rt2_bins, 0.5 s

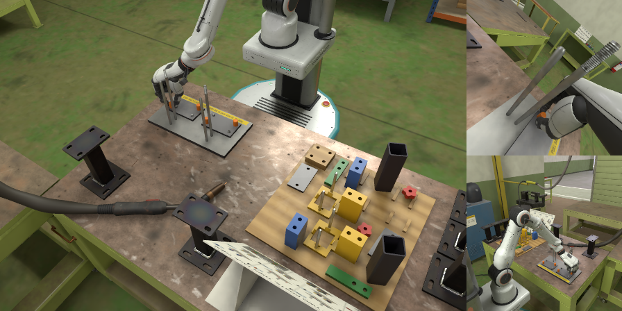R 578 -179 46, 1 -4 -100, 26 -96 4, 2, tips 22 50 176, 23 83 177, 10 64 89, -14 61 80, -31 59 72. Base. Camera 1315 675 981, -52 -40 -76, -56 82 -5

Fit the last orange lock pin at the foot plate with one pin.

0 128 128 130 128 128 128 231 127 117 129 127 137 129 128 127 132 128 127 131 127 127 130 128 128 128
